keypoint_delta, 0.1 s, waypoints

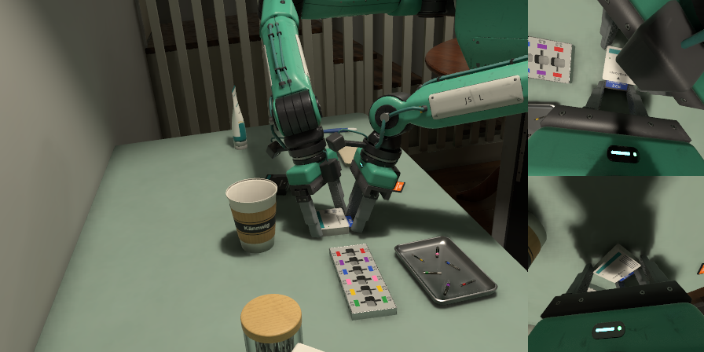R 75 484 796, 21 96 -16, 57 1 83, 88. L 124 483 787, -34 94 -2, -7 0 100, 42. Camera 500, -4 43 90, 100 10 0

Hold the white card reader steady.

R500503500512500509497498491 L505501500499498488498498512
